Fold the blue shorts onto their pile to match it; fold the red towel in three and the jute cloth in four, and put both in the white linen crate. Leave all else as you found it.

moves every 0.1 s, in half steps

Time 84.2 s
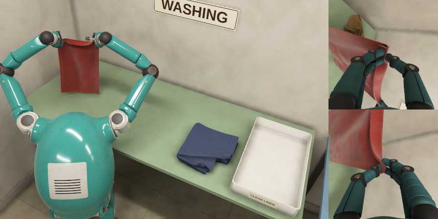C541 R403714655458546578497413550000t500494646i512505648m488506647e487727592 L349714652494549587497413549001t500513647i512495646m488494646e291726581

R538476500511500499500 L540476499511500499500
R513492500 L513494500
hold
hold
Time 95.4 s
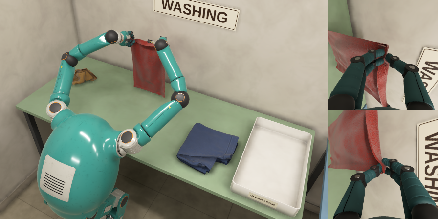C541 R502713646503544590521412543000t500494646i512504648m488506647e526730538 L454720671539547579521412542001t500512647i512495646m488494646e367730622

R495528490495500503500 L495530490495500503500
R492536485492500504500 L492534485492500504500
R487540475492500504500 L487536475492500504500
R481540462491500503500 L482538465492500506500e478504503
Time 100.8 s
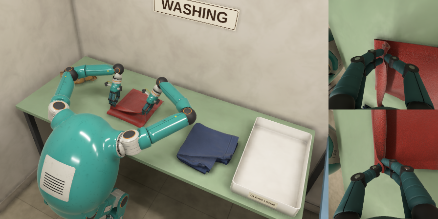C541 R477805596454588485541535584000t500494646i512504648m488506647e537758537 L426808618484593467542537583000t500511645i512494647m488493647e361763632

R513526523488500504500 L508518520490500505500e519500500
R511524523490500505500 L509518518492500504500e519502500
R510522520490500505500 L509518518492500506500e523502499
R510522520490502505500 L509516518490500505500e521502499
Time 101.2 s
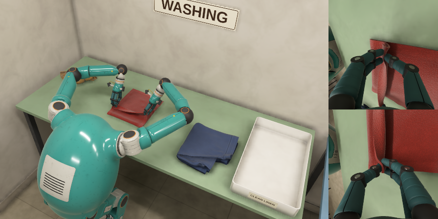C541 R480811600451584478540544580000t500494646i512504648m488506647e534763543 L427812622480590460540544580000t500510645i512494647m488493648e366764632

R510522520490500505500 L509516518490500505500e526500498
R510522520490500505500 L508516515490500505500e526502498
R509520518491500503500 L506514513491500503500e520502498
R506514508493500502500 L504508508495500503500
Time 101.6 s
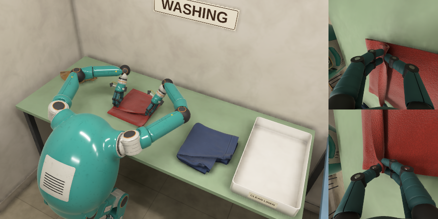C541 R482816604448580472538552576000t500494646i512504648m488506647e531766549 L429815625477585453538552576000t500510645i512494647m488493648e371764632

R501502503 L501500504
hold
hold
hold
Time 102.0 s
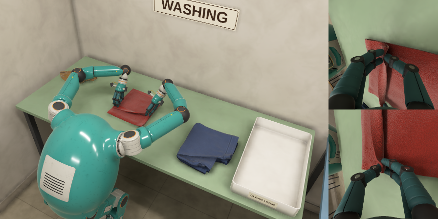C541 R482816605447580471538553576000t500494646i512504648m488506647e530767549 L429815626476585453538553576000t500510645i512494647m488493648e372764632

R499500497504498493500t500518491i500486493m500487494 L501500498505500497500i500512494
R496498492509498486500t500506495i500497496m500498497 L499500496513500494500t500494496i500502497m500503496
R492498491512498483500t500484500i500518500m500517500 L497498495515500492500t500514500i500483500m500484499
R492500491510496482500t500469500i500530500m500525500 L499498497515500492500t500527500i500471500m500472499
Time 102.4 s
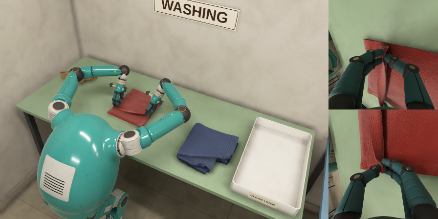C541 R481816604455586475541545579000t500492645i512506646m488508646e532764547 L429816625479589459540546580003t500511644i512491646m488490646e369763632

R496500494509496484500t500467500i500530500m500529500 L501498498515500492500t500530501i500471500m500470500
R495498496509498484500i500523499m500522499 L501498496515500492500t500519500m500480500
R493498496510498482500t500491499i500512499m500512499 L499498496515500492500
R493500496510496482500i500505500m500505500 L501500496515500492500
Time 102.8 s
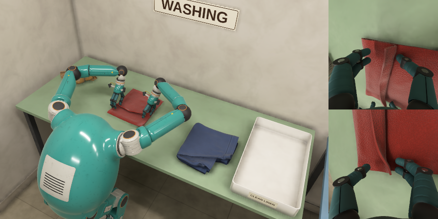C541 R480816603467592481544534583059t500461645i512537647m488536646e532761546 L429815625485594470542534584059t500539645i512463646m488463646e364760632

R494502498511496485500 L501500496513500492500
R494500498511498485500e501480498 L501500496513500492500
R494498498510498482500 L501500496515500492500
R494500498510498482500 L501500496515500492500
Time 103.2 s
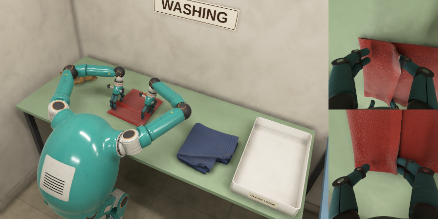C541 R479816602479597488546521586060t500460645i512538647m488538646e531757546 L430815624490598481544521587060t500539645i512462646m488462646e361758632

R494502500509496484500 L501500496515500492500
R496500501509496484500 L503500499515500492500
R494500500510498482500 L503500499515500492500
R493500502510498482500 L503500497515500492500
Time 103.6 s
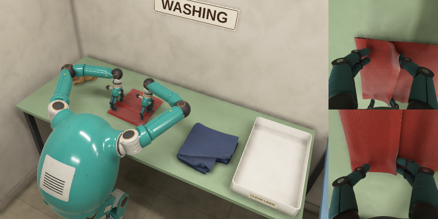C541 R479816603492600495546508589060t500460645i512538647m488538647e530754547 L430816624496600493545508589060t500539645i512462646m488462646e358757631

R493502502509498486500 L503500497513500494500
R492502506508498490500 L506502500508500494500
R493502515504498495500 L515504507505500497500
R496502524 L520504517
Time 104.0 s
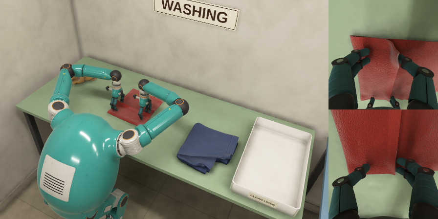C541 R477816604500600500545500589060t500460645i512538647m488538647e528753549 L432816625500600500545500589060t500539645i512462646m488462646e358756631

R502504526 L519502525
R509502524 L516502528
R514500528 L515500530
R517498533e491498510 L516500535
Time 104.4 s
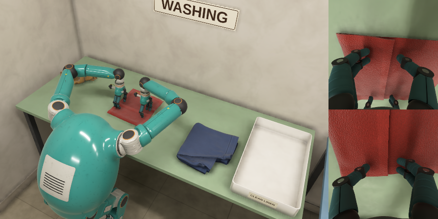C541 R479817610500600500545500590060t500460645i512538647m488538647e526754552 L436816631500600500545500589060t500539645i512462646m488462646e362757632

R518500535e487496513 L517500539e517498499
R520500536 L518500542
R519498538 L519498544
R521500538 L517504544
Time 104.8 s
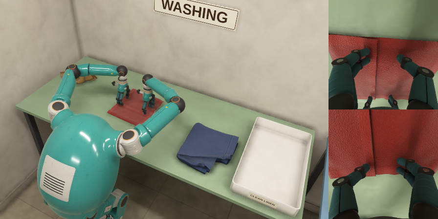C541 R483817618500600500545500589060t500460645i512538647m488538647e523754555 L440816640500600500545500589060t500539645i512462646m488462646e366758632

R521500538 L519502546
R521500538 L519500546
R522494537 L518494548
R522486537 L518488548
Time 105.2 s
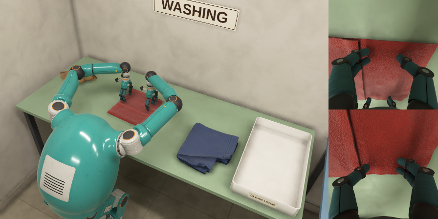C541 R487816626500600500545500589060t500460645i512538647m488538647e520756559 L444816650500600499545501589060t500539645i512462646m488462646e372759631

R522474537 L520476549
R524464537 L521464551
R524456537 L520456553
R522454535 L519456551
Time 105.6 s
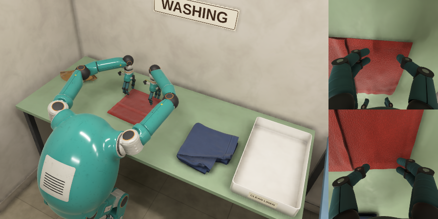C541 R493809635500600500545500589060t500460645i512538647m488538647e514754563 L448809661500600499545501589060t500539645i512462646m488462646e381757629

R514470521 L511472531
L503490511
hold
L500500500
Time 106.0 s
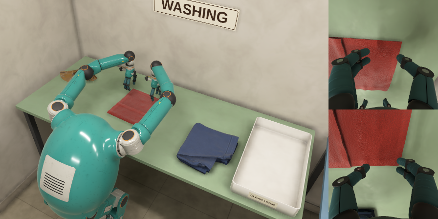C541 R494805637500600500545500590060t500460645i512538647m488538647e511753565 L449805665500600500545501589060t500539645i512462646m488462646e386756628

R502502501t500504500i500496500m500496500 L501502503t500496500i500504500m500504500
R511508512500502500500t500512500i500488500m500488500 L504508512500502500500t500488500i500512500m500512500
R518516523500506500500t500509500i500492500m500492500 L510516522500504500500t500491500i500508500m500508500
R517522525500506500500t500505499i500496499m500496499 L510520527500506500500t500495500i500503500m500504500
